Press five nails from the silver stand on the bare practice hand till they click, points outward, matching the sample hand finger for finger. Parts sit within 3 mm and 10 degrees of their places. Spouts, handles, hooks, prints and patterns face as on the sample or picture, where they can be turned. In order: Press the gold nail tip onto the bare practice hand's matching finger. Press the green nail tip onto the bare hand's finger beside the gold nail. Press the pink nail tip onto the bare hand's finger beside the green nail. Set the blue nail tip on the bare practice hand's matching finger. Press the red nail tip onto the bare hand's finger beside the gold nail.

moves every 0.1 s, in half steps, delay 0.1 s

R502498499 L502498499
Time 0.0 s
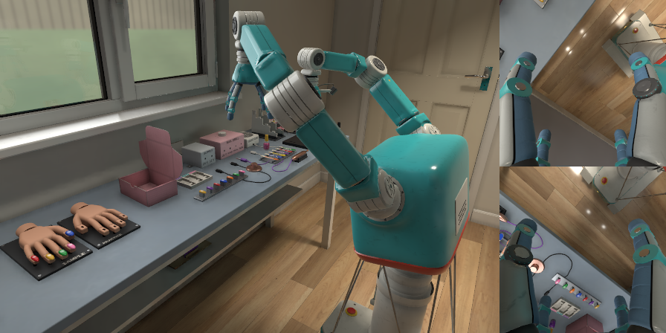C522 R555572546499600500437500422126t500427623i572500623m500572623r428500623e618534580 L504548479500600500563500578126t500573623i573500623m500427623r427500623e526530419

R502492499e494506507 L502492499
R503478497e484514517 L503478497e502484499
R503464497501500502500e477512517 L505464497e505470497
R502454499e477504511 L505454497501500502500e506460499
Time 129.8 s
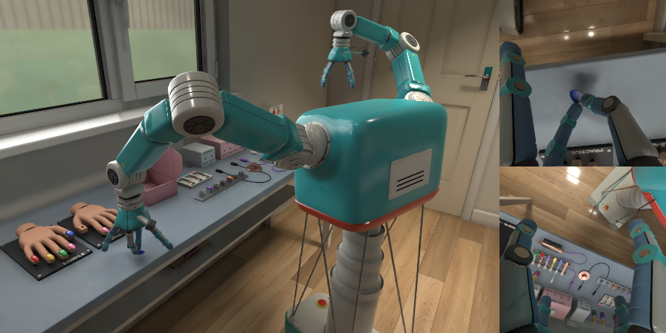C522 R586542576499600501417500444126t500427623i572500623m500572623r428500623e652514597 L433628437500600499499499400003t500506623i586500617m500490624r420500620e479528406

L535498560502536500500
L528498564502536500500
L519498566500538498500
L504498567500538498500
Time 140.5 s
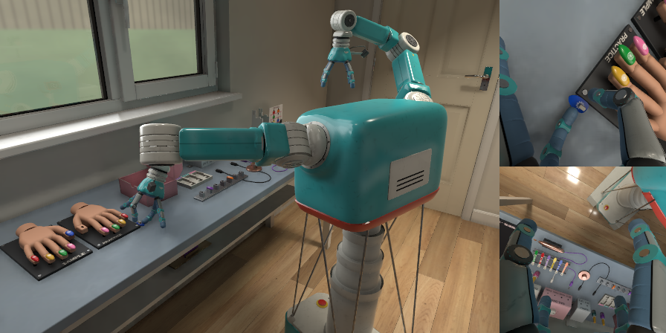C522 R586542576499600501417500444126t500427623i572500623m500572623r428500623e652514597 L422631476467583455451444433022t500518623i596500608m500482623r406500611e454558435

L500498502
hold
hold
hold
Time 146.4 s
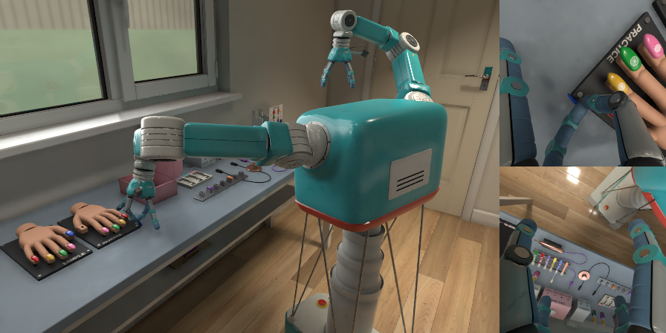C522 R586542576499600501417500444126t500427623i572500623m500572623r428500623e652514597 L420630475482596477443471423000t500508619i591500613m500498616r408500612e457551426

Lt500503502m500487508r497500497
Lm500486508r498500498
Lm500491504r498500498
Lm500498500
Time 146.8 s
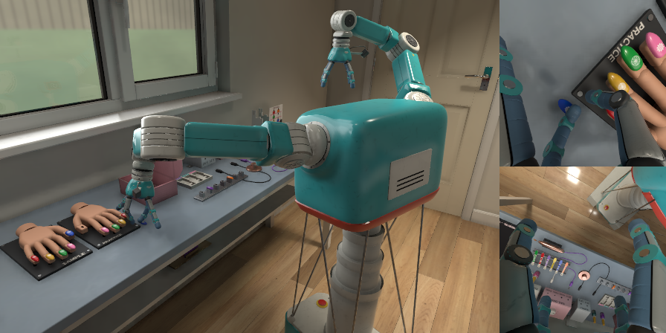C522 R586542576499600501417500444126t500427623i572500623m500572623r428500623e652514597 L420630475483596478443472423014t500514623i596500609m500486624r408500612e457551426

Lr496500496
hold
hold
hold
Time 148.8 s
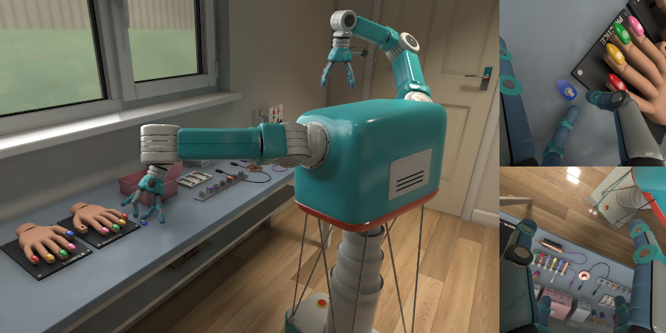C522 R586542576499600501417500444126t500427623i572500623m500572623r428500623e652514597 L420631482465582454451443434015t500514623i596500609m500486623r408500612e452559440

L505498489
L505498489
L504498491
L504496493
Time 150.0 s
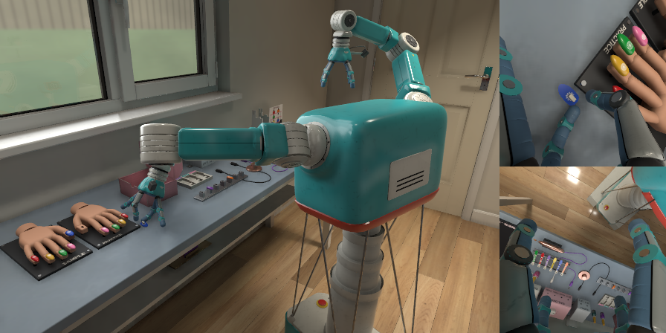C522 R586542576499600501417500444126t500427623i572500623m500572623r428500623e652514597 L421631479466582454451443434015t500514623i596500609m500486623r408500612e453558438

L515496496
L514498491
L511498488
L505498489
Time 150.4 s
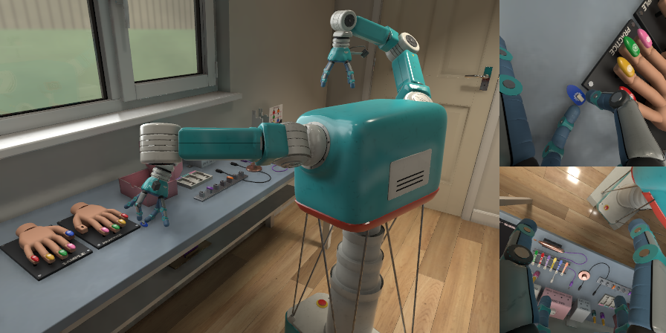C522 R586542576499600501417500444126t500427623i572500623m500572623r428500623e652514597 L424631479465582454451443434015t500514623i596500609m500486623r408500612e453558437

L498498491
L496498493
L498498493
L499498496
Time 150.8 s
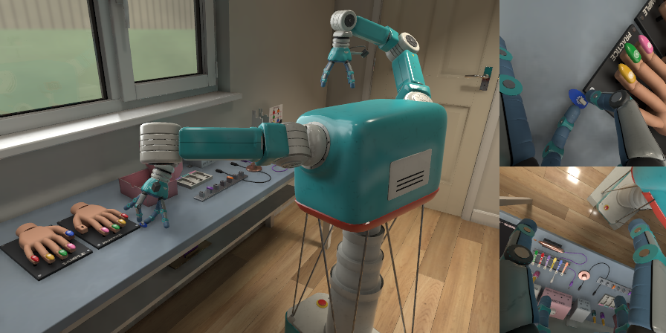C522 R586542576499600501417500444126t500427623i572500623m500572623r428500623e652514597 L424631477466582454451443434015t500514623i596500609m500486623r408500612e453557436

hold
hold
hold
L499498496
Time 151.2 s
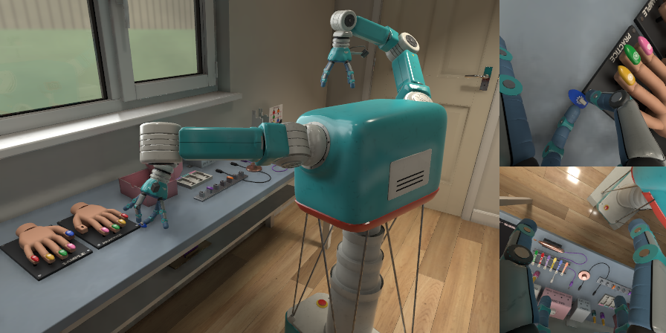C522 R586542576499600501417500444126t500427623i572500623m500572623r428500623e652514597 L424631476466582454451443434015t500514623i596500609m500486623r408500612e453557435

hold
L499496496
hold
L499494496
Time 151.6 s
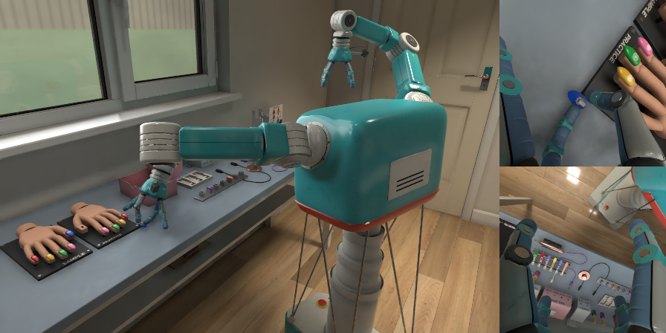C522 R586542576499600501417500444126t500427623i572500623m500572623r428500623e652514597 L424631476466582454451443434015t500514623i596500609m500486623r408500612e454557435

L499492496
L499492498
L500492498
L500492498
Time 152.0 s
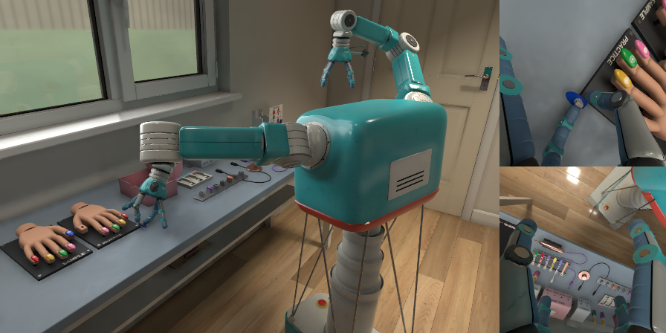C522 R586542576499600501417500444126t500427623i572500623m500572623r428500623e652514597 L423630475466582454451443434015t500514623i596500609m500486623r408500612e454557434

L499492498
L499492498
L499492498
hold
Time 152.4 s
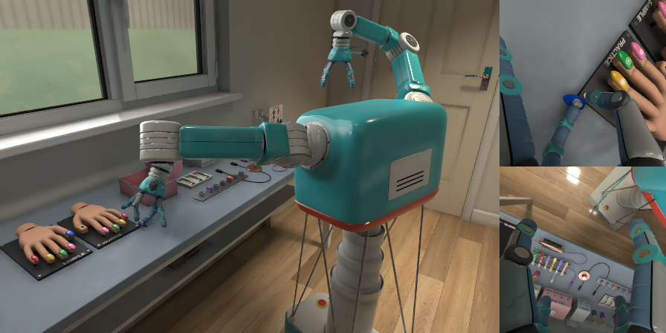C522 R586542576499600501417500444126t500427623i572500623m500572623r428500623e652514597 L423629475466582454451443434015t500514623i596500609m500486623r408500612e454556434

hold
hold
hold
hold
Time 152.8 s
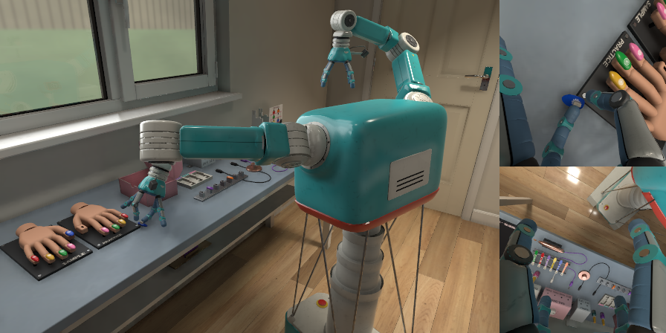C522 R586542576499600501417500444126t500427623i572500623m500572623r428500623e652514597 L423629475466582454451443434015t500514623i596500609m500486623r408500612e454556434

hold
hold
hold
hold
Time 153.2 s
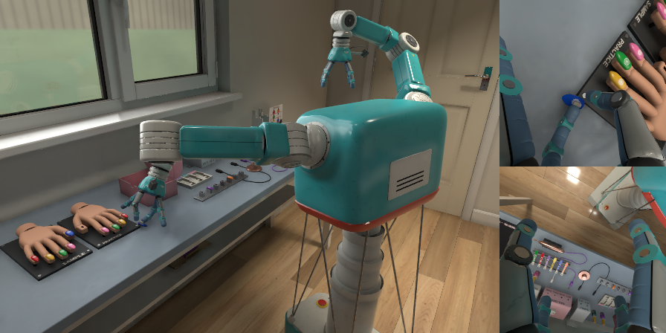C522 R586542576499600501417500444126t500427623i572500623m500572623r428500623e652514597 L423629475466582454451443434015t500514623i596500609m500486623r408500612e454556434

hold
L502498500
L503500503
L505500505
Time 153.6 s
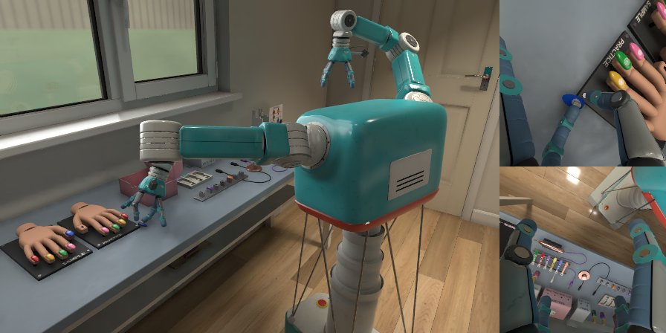C522 R586542576499600501417500444126t500427623i572500623m500572623r428500623e652514597 L423629475466582454451443434015t500514623i596500609m500486623r408500612e454556434

L506500508
L508500508
L511500507
L510498502
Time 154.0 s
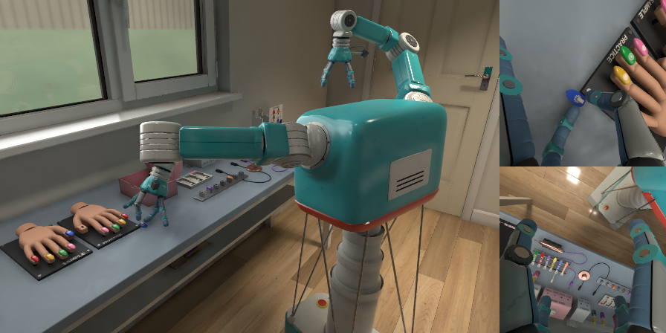C522 R586542576499600501417500444126t500427623i572500623m500572623r428500623e652514597 L424629477466582454451443434015t500514623i596500609m500486623r408500612e454557435

L508496500
hold
hold
hold
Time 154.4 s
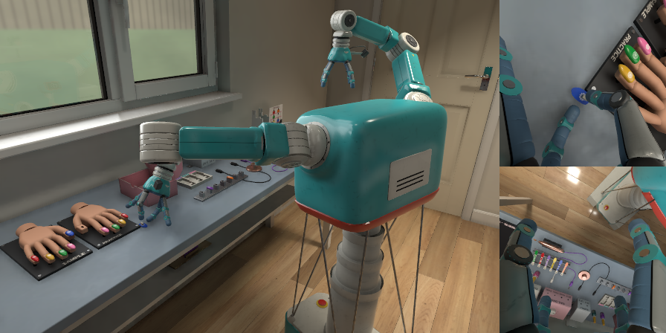C522 R586542576499600501417500444126t500427623i572500623m500572623r428500623e652514597 L426629477466582454451443434015t500514623i596500609m500486623r408500612e454557435

L509500490498500501500
L517502480495500503500
L517504471495500503500
L512504468495500505500
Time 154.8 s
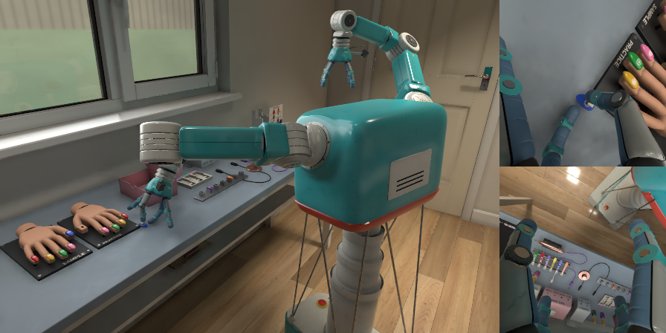C522 R586542576499600501417500444126t500427623i572500623m500572623r428500623e652514597 L428630474464580452452441436015t500514623i596500609m500486623r408500612e454557434

L505502472495500505500
L496500481495500503500
L492500492
L491498502
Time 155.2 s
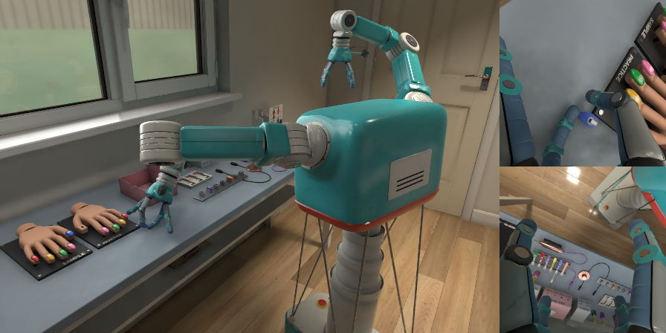C522 R586542576499600501417500444126t500427623i572500623m500572623r428500623e652514597 L428631469462578450454437438015t500514623i596500609m500486623r408500612e455556432

L492498506
L495498505
L501496502
L506496501
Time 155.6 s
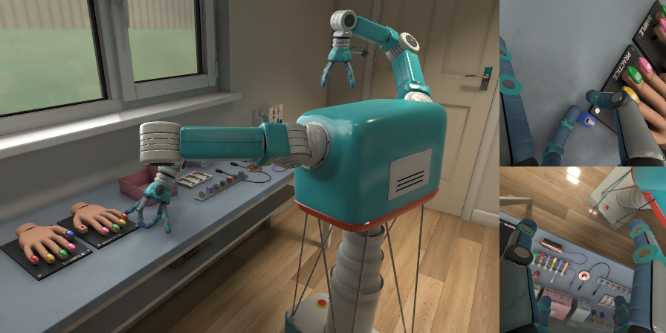C522 R586542576499600501417500444126t500427623i572500623m500572623r428500623e652514597 L427631470462578450454437438015t500514623i596500609m500486623r408500612e454557433

L508496508
L508496518
L500496525
L488498526
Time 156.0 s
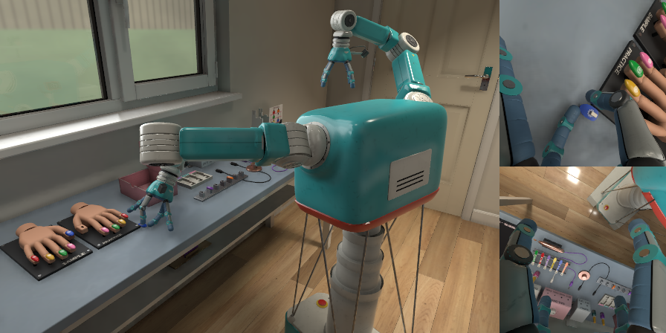C522 R586542576499600501417500444126t500427623i572500623m500572623r428500623e652514597 L428631473462578450454437438015t500514623i596500609m500486623r408500612e454557434

L483500520
L485500513
L489500503
L492500498
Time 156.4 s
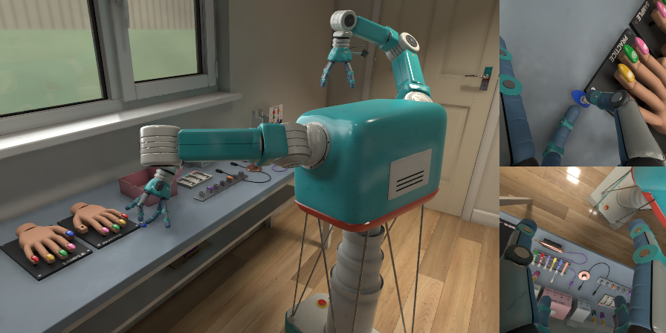C522 R586542576499600501417500444126t500427623i572500623m500572623r428500623e652514597 L425631477462578450454437438015t500514623i596500609m500486623r408500612e453560438

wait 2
Lm500499500
hold
L500498498
L501496496505500497500
L499496496510500494500m500498501
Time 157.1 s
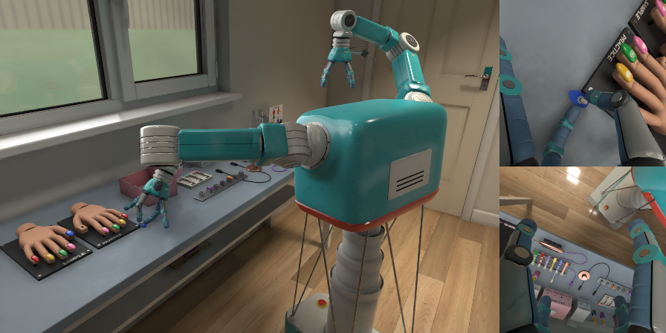C522 R586542576499600501417500444126t500427623i572500623m500572623r428500623e652514597 L424631477462578450454437438014t500514623i596500609m500487623r408500612e453560438

L499498496510500492500
L499498496510500492500m500499500
L497498495m500501500
L499498496502500499500m500501500
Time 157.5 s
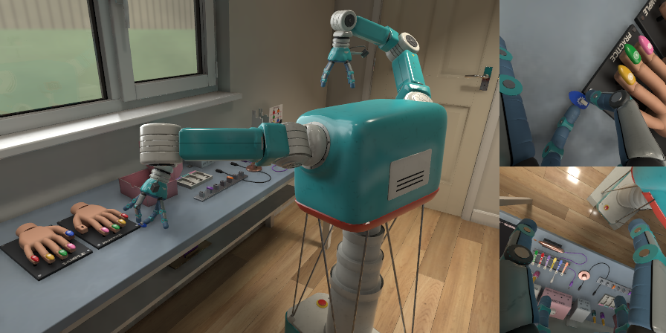C522 R586542576499600501417500444126t500427623i572500623m500572623r428500623e652514597 L424631476467583456450444433015t500514623i596500609m500486623r408500612e454557435

Lm500501500
hold
hold
L500496498
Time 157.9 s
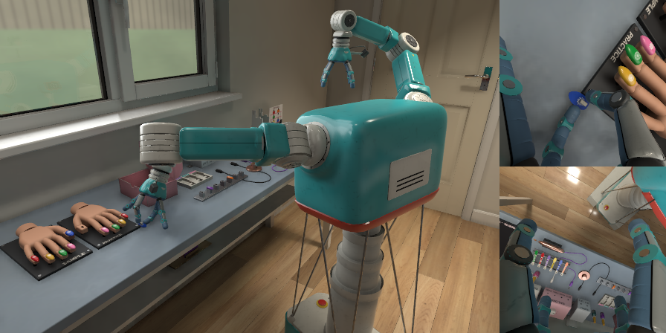C522 R586542576499600501417500444126t500427623i572500623m500572623r428500623e652514597 L424631476467584456450445433015t500514623i596500609m500486623r408500612e454557434

L500494498
L499492498
L499492498
L499492496m500501500
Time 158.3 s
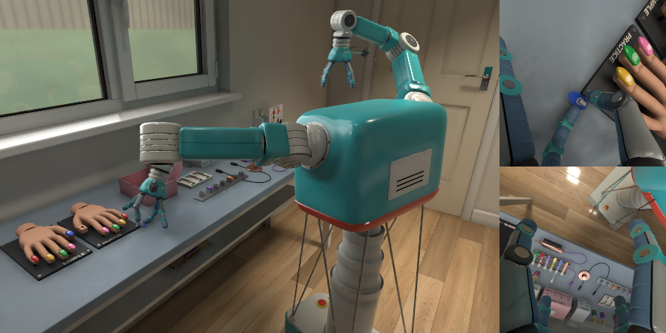C522 R586542576499600501417500444126t500427623i572500623m500572623r428500623e652514597 L423631476467584456450445433015t500514623i596500609m500485624r408500612e454557434

hold
Lm500501499
hold
Lm500502499
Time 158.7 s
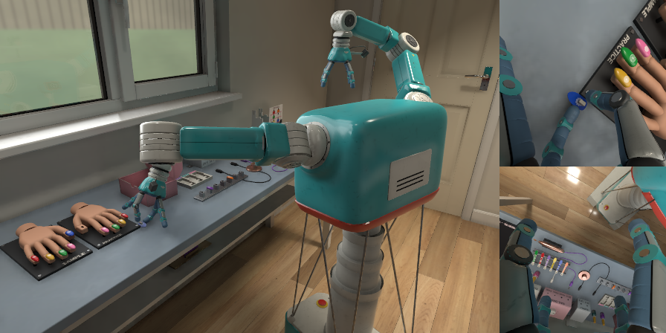C522 R586542576499600501417500444126t500427623i572500623m500572623r428500623e652514597 L423630476467584456450445433016t500514623i596500609m500485623r408500612e454556433

hold
hold
L499496498
L499492498
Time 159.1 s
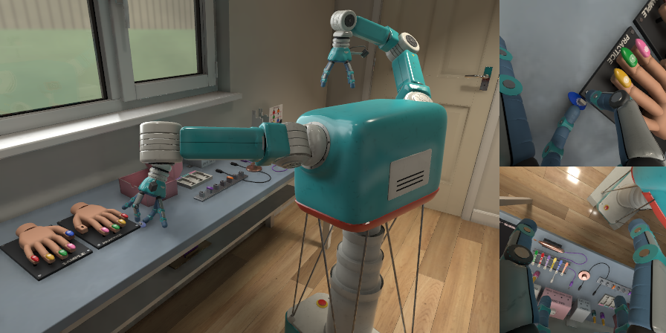C522 R586542576499600501417500444126t500427623i572500623m500572623r428500623e652514597 L423630476467584456450445433015t500514623i596500609m500486623r408500612e454556433

L497492495
L497494495
L497494495m500499500
L499494498
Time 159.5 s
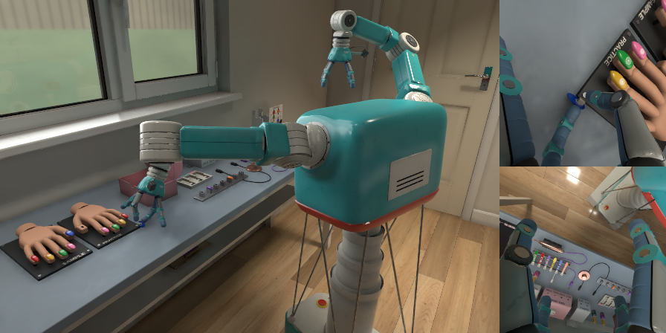C522 R586542576499600501417500444126t500427623i572500623m500572623r428500623e652514597 L423629475467584456450445433014t500514623i596500609m500487623r408500612e454556433

L499494498
L500496498
hold
hold
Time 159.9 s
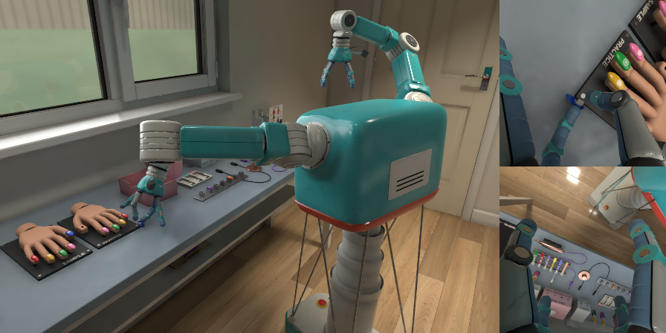C522 R586542576499600501417500444126t500427623i572500623m500572623r428500623e652514597 L422628475467584456450445433015t500514623i596500609m500486623r408500612e455555432

L499496498
L497496495
L497494495
L498494493
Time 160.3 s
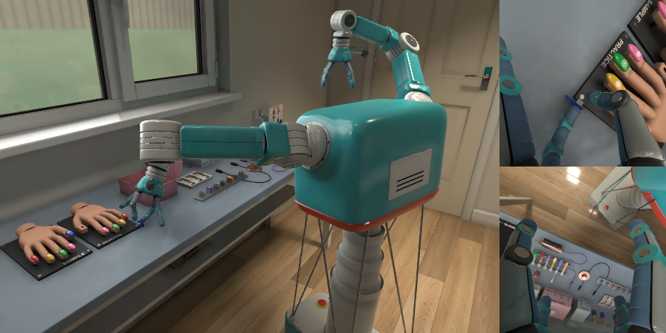C522 R586542576499600501417500444126t500427623i572500623m500572623r428500623e652514597 L422628474467584456450445433015t500514623i596500609m500486623r408500612e455555432

L497494495
L499496496
L497494495
L498494493
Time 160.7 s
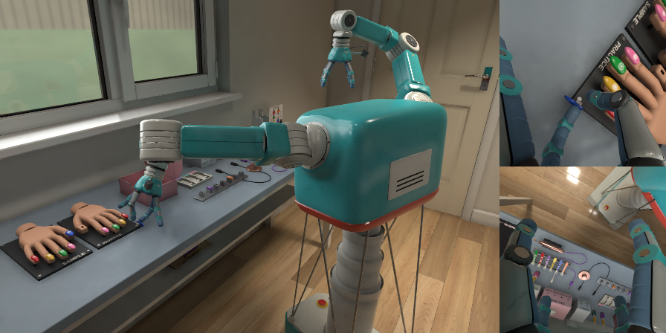C522 R586542576499600501417500444126t500427623i572500623m500572623r428500623e652514597 L421628473467584456450445433015t500514623i596500609m500486623r408500612e455554431

hold
L499496498
hold
L500496498
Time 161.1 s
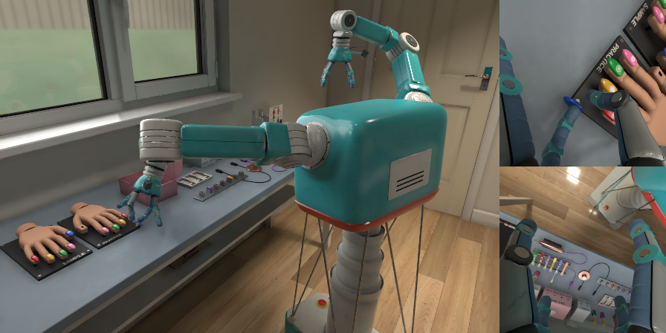C522 R586542576499600501417500444126t500427623i572500623m500572623r428500623e652514597 L421627473467584456450445433015t500514623i596500609m500486623r408500612e455554431

hold
hold
hold
L500498498
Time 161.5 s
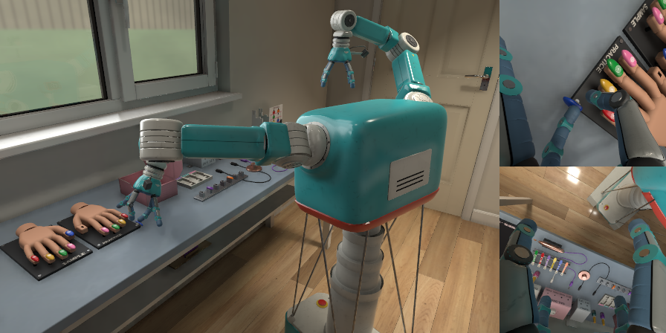C522 R586542576499600501417500444126t500427623i572500623m500572623r428500623e652514597 L421627472467584456450445433015t500514623i596500609m500486623r408500612e455554431

L499496496
L497496495
L497496495
L497496495
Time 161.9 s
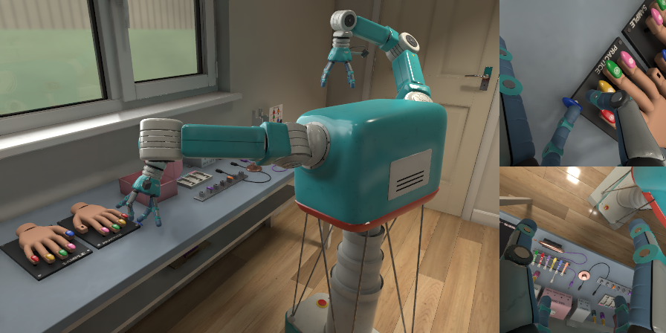C522 R586542576499600501417500444126t500427623i572500623m500572623r428500623e652514597 L420627472467584456450445433015t500514623i596500609m500486623r408500612e455554430

L499496496
hold
L500498498
hold
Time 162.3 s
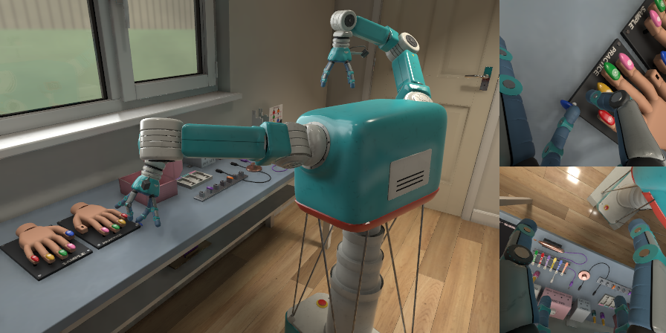C522 R586542576499600501417500444126t500427623i572500623m500572623r428500623e652514597 L420626471467584456450445433015t500514623i596500609m500486623r408500612e456553430

hold
Lm500500501
hold
L502498500
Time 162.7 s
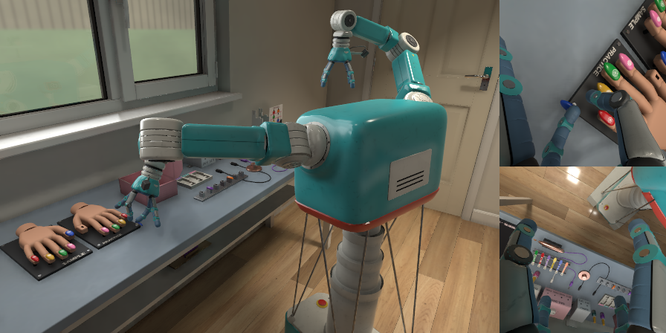C522 R586542576499600501417500444126t500427623i572500623m500572623r428500623e652514597 L420627471467584456450445433014t500514623i596500609m500486623r408500612e456553430

L503498503
L505500505
L505500505
L503500503m500498501
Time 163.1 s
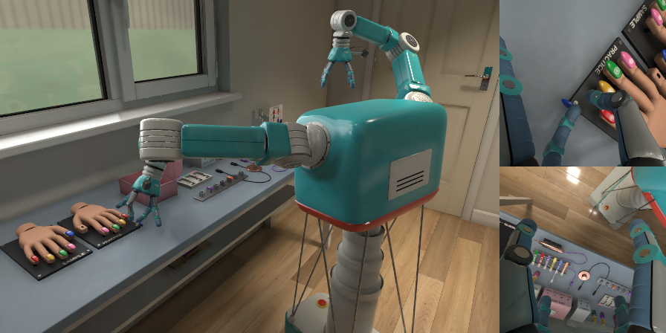C522 R586542576499600501417500444126t500427623i572500623m500572623r428500623e652514597 L420627472467584456450445433013t500514623i596500609m500488623r408500612e455554430

L502500500
L502502500m500497501
hold
L500502498m500496501
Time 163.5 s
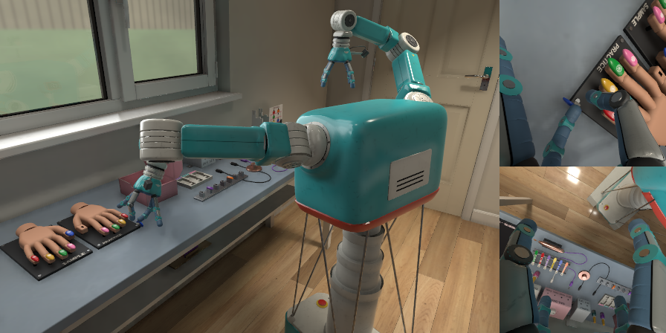C522 R586542576499600501417500444126t500427623i572500623m500572623r428500623e652514597 L421627473467584456450445433013t500514623i596500609m500488623r408500612e455554431

hold
Lm500495502
hold
Lm500494503
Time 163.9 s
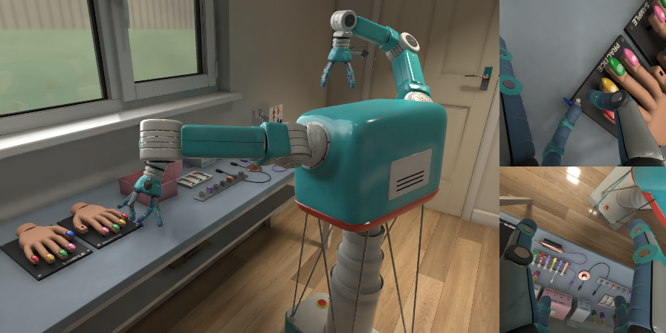C522 R586542576499600501417500444126t500427623i572500623m500572623r428500623e652514597 L421627473467584456450445433013t500514623i596500609m500488622r408500612e455554431

L499498498
L497498495m500493503
L497498495
L497498495
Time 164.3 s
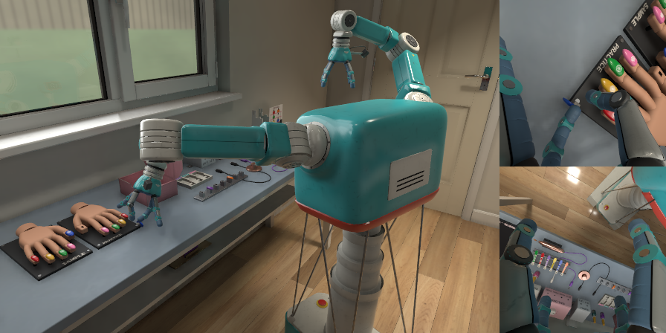C522 R586542576499600501417500444126t500427623i572500623m500572623r428500623e652514597 L421627473467584456450445433014t500514623i596500609m500487623r408500612e455554431

hold
L499500496
Lm500494503
hold
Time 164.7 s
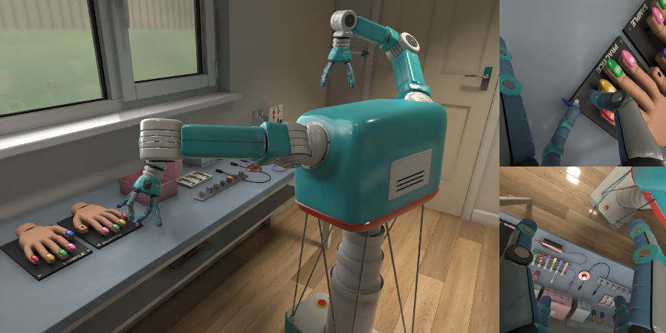C522 R586542576499600501417500444126t500427623i572500623m500572623r428500623e652514597 L421627472467584457450446433015t500514623i596500609m500486623r408500612e455554431

hold
L499500496
L497500495
L497500495
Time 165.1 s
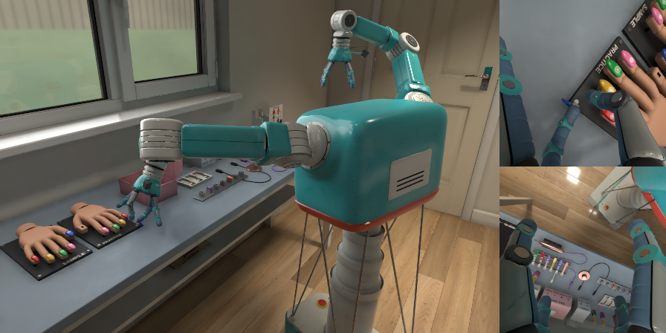C522 R586542576499600501417500444126t500427623i572500623m500572623r428500623e652514597 L421627472467584457450445433015t500514623i596500609m500486623r408500612e455554430

L498500493m500495502
hold
hold
hold
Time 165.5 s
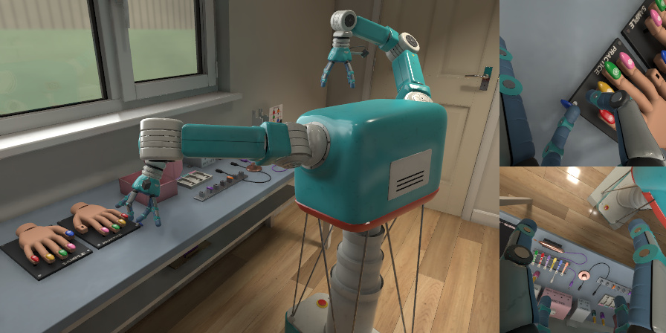C522 R586542576499600501417500444126t500427623i572500623m500572623r428500623e652514597 L420626472467584457450445433015t500514623i596500609m500486623r408500612e455553430

L499500498
L499500496
L497500495
L497500495
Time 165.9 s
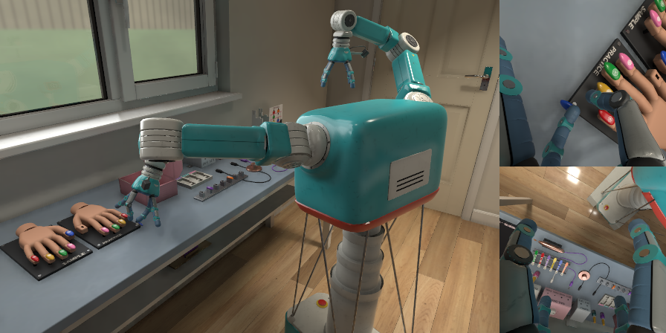C522 R586542576499600501417500444126t500427623i572500623m500572623r428500623e652514597 L420626471467584456450445433015t500514623i596500609m500486623r408500612e456553430

hold
L499500496
L499500496
hold
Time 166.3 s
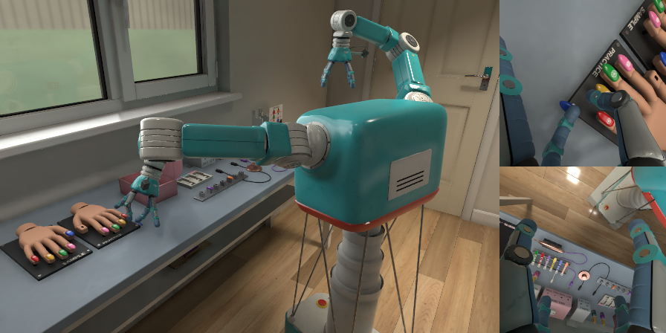C522 R586542576499600501417500444126t500427623i572500623m500572623r428500623e652514597 L419626471467584456450445433015t500514623i596500609m500486623r408500612e456553430

hold
L499500498
L497500495498500501500
hold
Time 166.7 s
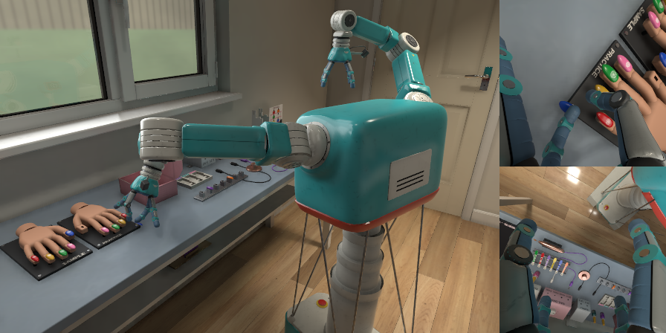C522 R586542576499600501417500444126t500427623i572500623m500572623r428500623e652514597 L419626470467584456450445433015t500514623i596500609m500486623r408500612e456553429

L499500496498500501500
L499500496498500501500
L499500496498500501500
hold
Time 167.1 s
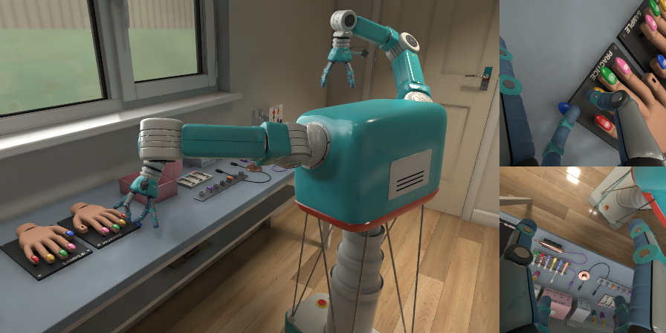C522 R586542576499600501417500444126t500427623i572500623m500572623r428500623e652514597 L419626470466582455451443434015t500514623i596500609m500486623r408500612e456553430

Lr496500496
Lm500497501
Lr495500495
hold
